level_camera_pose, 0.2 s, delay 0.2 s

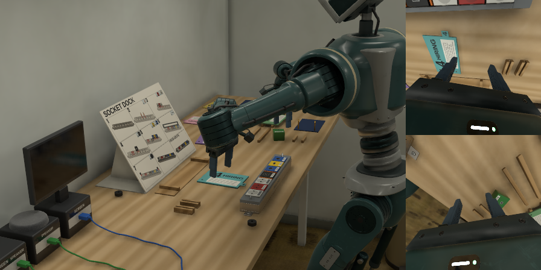R 292 656 2062, 1 100 0, -61 1 79, 55. L 40 664 1630, -7 98 16, -59 9 -80, 71. Base. Camera 757, -1 32 95, 100 2 0
R573664766501600500439501579055 L510666657493598516441509420071 B500500500

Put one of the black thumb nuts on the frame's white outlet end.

R573664765501600500439501579055 L488666653489596526507527404071
